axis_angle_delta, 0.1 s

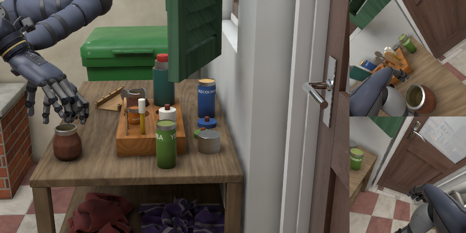R 501 -200 972, 0 0 -100, 100 -1 0, 87, tips 16 -4 125, 21 97 125, 4 98 125, -12 98 121, -28 98 106. L 375 71 846, 0 1 -100, -95 -30 0, 87, tips 15 5 125, 24 -97 126, 7 -98 125, -10 -40 66, -22 -39 60. Base. Camera 1026 -1064 1321, -26 90 -35, 96 28 -1

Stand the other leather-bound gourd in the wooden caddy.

right position: 0.0 0.0 0.0; rotation: 0.67 -0.33 0.66 0.2; gripper: 8.7; thumb: 0.0 0.0 0.0; middle: 0.0 0.1 0.0; ring: 0.0 0.0 0.0; little: 0.0 0.1 0.0
left position: 0.0 -0.1 0.0; rotation: -0.96 -0.25 -0.16 0.4; gripper: 8.7; thumb: 0.0 0.0 0.0; index: 0.0 0.0 0.0; middle: 0.0 0.0 0.0; ring: 0.0 0.0 0.0; little: 0.0 0.0 0.0
base: 0.0 0.0 0.0
